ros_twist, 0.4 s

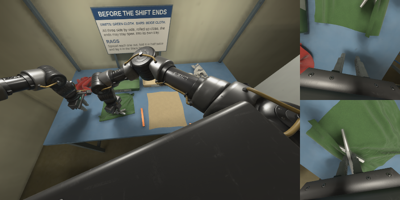R 491 59 36, 0 -1 -100, 73 -68 0, 15. L 584 248 72, 0 0 -100, -95 30 0, 30. Base. Head -23 57. Camera 115 -27 670, 50 -21 -84, -39 -92 0

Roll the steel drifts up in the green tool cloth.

right_twist: {linear: {x: 0.020, y: 0.001, z: 0.023}, angular: {x: 0.00, y: 0.00, z: 0.35}}
right_gripper: {position: 0.007}
left_twist: {linear: {x: 0.000, y: 0.000, z: 0.000}, angular: {x: 0.00, y: 0.00, z: 0.00}}
left_gripper: {position: 0.030}
cmd_vel: {linear: {x: 0.000, y: 0.000}, angular: {z: 0.000}}
head: {pan: 0.00, tilt: 0.00}
